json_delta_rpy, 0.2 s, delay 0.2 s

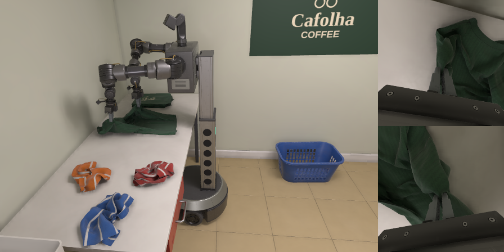R 428 -63 935, 0 1 -100, -19 -98 -1, 8. L 564 177 925, 15 0 -99, -1 -100 0, 6. Base. Camera -232 1774 1723, 13 -88 -46, -99 -12 -4

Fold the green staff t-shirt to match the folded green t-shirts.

{"right": {"position": {"x": 14.0, "y": -17.5, "z": 9.3}, "rotation": {"roll": -0.3, "pitch": 0.2, "yaw": 2.5}}, "left": {"position": {"x": -2.1, "y": 23.3, "z": 7.1}, "grip": 0.07}}
